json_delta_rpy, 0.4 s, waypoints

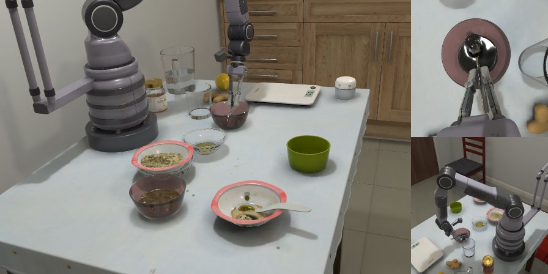R 276 180 60, -2 -41 -91, -100 4 0, 5. Camera 707 -940 524, -39 82 -43, 92 39 -8

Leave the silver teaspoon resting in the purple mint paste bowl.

{"arm": {"position": {"x": 0.7, "y": -1.6, "z": -4.7}, "rotation": {"roll": -0.7, "pitch": -0.1, "yaw": 0.0}, "grip": 0.00}}
